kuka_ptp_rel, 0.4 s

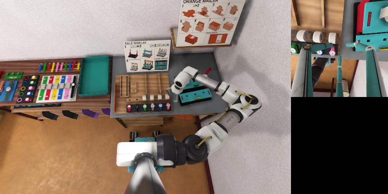R joints 80 61 -95 110 -101 77 -16, 434 -241 131, 2 0 -100, -40 -92 -1, 53, tips 0 -33 199, 28 17 200, -28 17 200. Torso joints 457. Base. Camera 34 -12 1156, 36 0 -93, -2 -100 -1

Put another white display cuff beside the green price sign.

PTP_REL {A1 -0.39, A2 -16.00, A3 -0.05, A4 -4.69, A5 -0.33, A6 1.89, A7 -15.04}
GRIP(52.9)
